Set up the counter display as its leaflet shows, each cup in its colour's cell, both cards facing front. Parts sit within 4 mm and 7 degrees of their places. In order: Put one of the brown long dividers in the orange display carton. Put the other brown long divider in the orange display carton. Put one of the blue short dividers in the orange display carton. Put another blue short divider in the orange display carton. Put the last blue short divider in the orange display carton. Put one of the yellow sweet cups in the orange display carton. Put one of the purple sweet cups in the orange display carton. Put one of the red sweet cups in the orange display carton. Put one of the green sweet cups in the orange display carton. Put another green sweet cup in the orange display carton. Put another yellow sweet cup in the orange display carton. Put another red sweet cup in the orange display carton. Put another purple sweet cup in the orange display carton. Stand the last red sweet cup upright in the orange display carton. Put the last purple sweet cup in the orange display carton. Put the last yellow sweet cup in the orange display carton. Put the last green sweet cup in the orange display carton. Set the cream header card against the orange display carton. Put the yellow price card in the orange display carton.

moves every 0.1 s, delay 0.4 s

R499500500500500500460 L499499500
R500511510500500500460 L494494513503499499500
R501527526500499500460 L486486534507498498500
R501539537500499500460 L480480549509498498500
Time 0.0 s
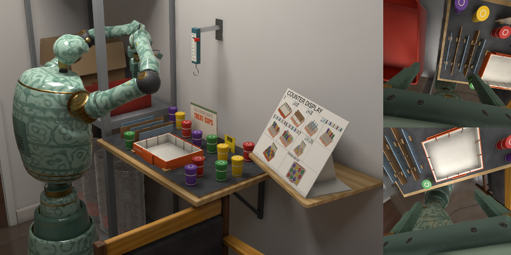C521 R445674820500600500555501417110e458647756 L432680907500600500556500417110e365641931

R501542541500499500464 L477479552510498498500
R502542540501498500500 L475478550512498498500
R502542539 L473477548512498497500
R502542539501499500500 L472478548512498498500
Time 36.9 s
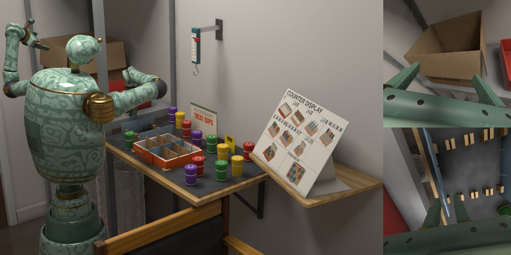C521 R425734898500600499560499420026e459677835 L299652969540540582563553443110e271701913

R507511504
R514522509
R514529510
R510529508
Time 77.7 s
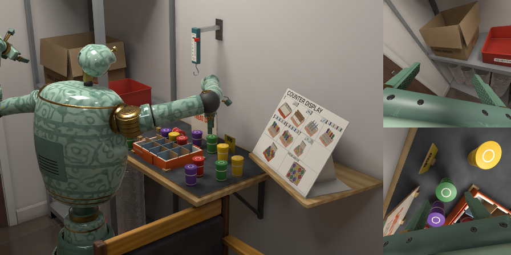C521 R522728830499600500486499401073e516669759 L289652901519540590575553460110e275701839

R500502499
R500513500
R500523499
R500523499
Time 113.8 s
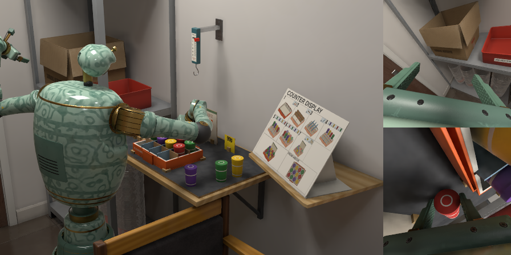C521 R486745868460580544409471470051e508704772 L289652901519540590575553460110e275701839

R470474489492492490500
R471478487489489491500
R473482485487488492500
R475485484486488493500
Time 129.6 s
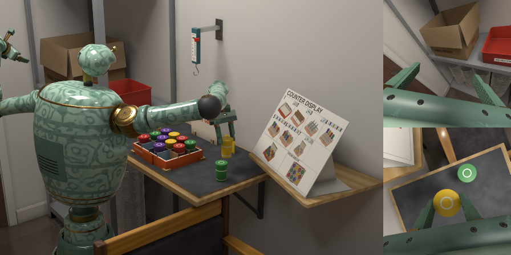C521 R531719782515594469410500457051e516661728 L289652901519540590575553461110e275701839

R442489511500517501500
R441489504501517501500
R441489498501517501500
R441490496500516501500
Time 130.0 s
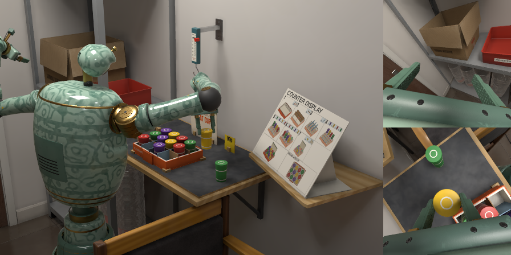C521 R509713792508594466402501479051e516658740 L289652901519540590575553461110e275701839

R444494496500515501500
R459510497500511502500
R477524497500507502500
R491527498
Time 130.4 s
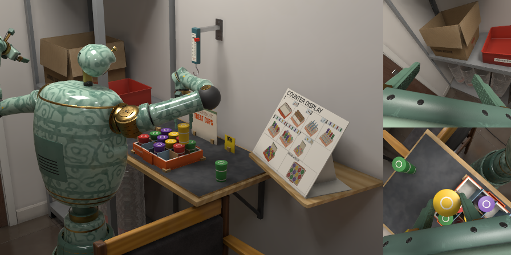C521 R484709793500594466400501503051e516660747 L289652900519540590575553461110e275701839

R497521499
R499511500
hold
hold
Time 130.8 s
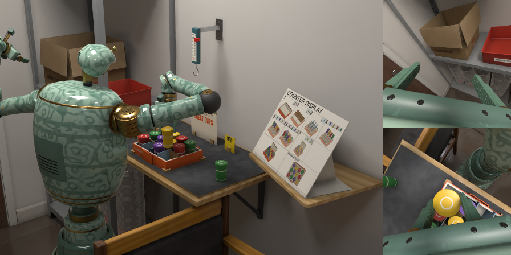C521 R473716792495594466401500514051e517668752 L289652901519540590575553460110e275701839

hold
R501517500
R501535500
R501540499
R501534499
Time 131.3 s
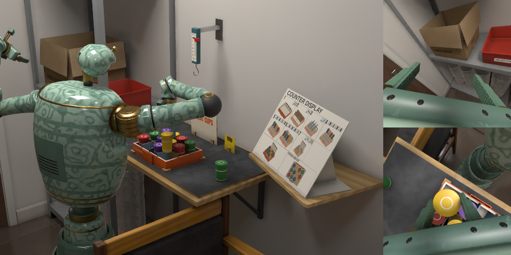C521 R473719792495594466401500514051e517670752 L289652901519540590575553460110e275701839

R500523499
R499511500
hold
R500501500500500500510
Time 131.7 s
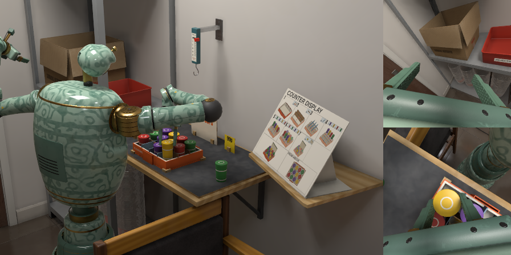C521 R473732792495594466401500514051e518678753 L289652901519540590575553460110e275701839

hold
hold
hold
R500496500
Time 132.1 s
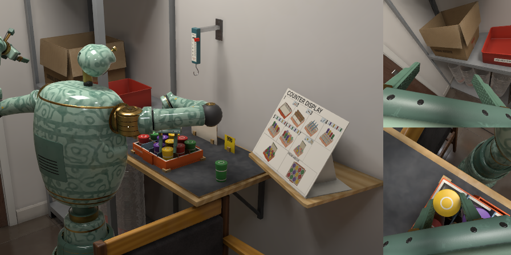C521 R473737792496594466401501514051e518679753 L289652901519540590575553460110e275701839

R500483500
R504470498502500500500
R516470490506500499500
R530478482510500498511
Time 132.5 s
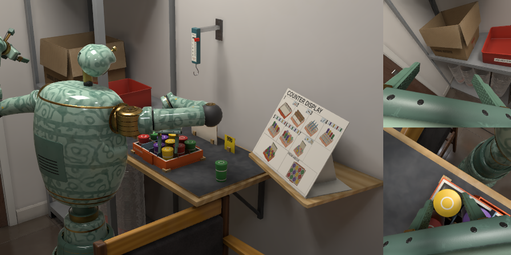C521 R473737792495594466401500514061e518679753 L289652901519540590575553460110e275701839

R541490475514500498500
R547499473516500498500
R548503472517500498500
R548504472517499497500
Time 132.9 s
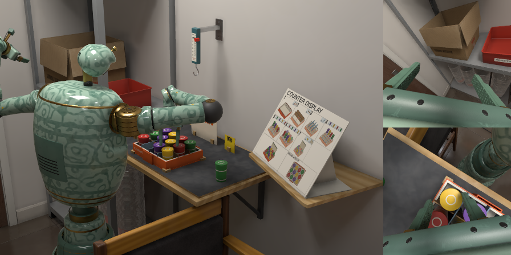C521 R478727789496596472401500514063e519673741 L289652901519540590575553460110e275701839

R549503472517500497500
R550503471517500497500
R550503471517500497500
R548502472517500497500e464514458
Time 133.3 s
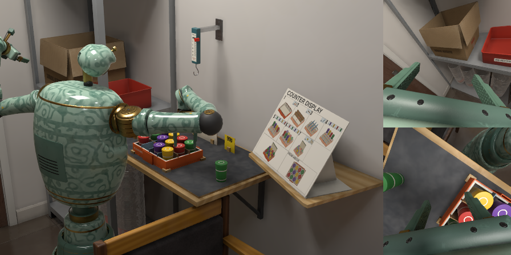C521 R497726778498600496401499514072e512678707 L289652901519540590575553460110e275701839

R541501476515500497500e472512471
R531501482511500497500e480509481
R518500490506501498500e490504491
Re497502497
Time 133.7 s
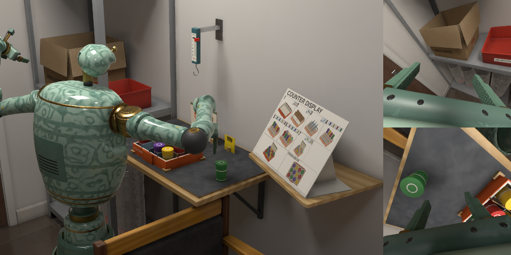C521 R518727766502598521401499514072e496683684 L289652900519540590575553460110e275701839

R501500500
hold
R500502500
R501513501
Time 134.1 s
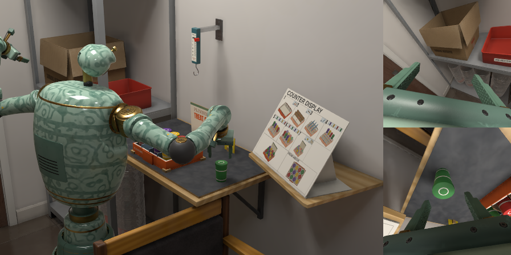C521 R529728759505594534401500514072e491686679 L289652900519540590575553460110e275701839

R503524502
R502523501
R501516500
R500509499
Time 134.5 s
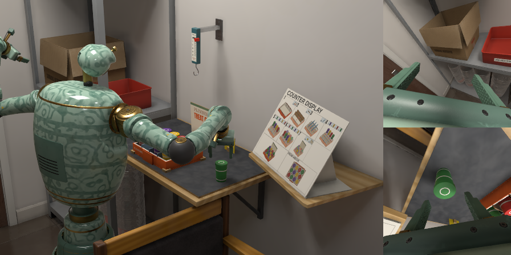C521 R529729759505594534401500514072e491686679 L289652900519540590575553460110e275701839

R500504499
hold
R500500500
R500500500500500500475
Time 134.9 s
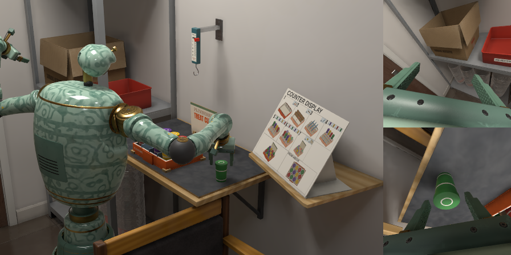C521 R530737760505594534401500514072e491686679 L289652901519540590575553460110e275701839

hold
hold
hold
R500497500
